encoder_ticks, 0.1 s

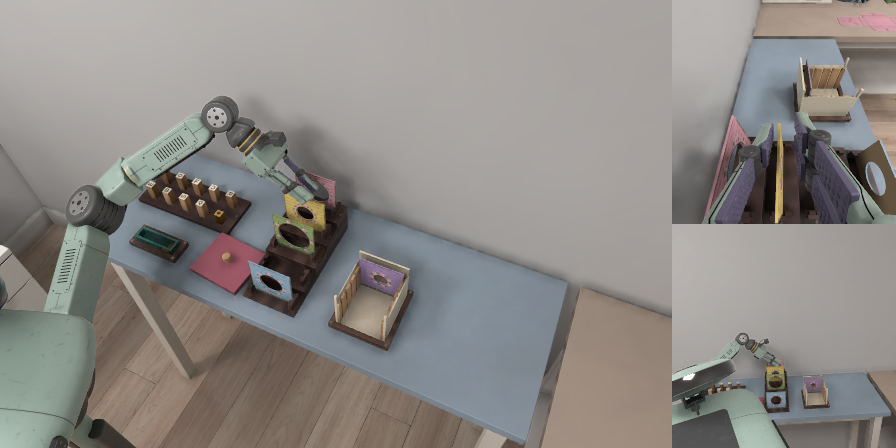R joints -7 102 65 74 53 76 37, 640 -459 1101, -30 -72 -63, -92 38 0, 22. Torso joints 582. Base. Camera -169 -607 1996, 62 7 -78, 6 -100 -4
1973,3206,2788,2889,2649,2916,2474,22,582,0,0,2048

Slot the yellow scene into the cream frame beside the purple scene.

1967,3202,2786,2881,2645,2925,2484,22,582,0,0,2048
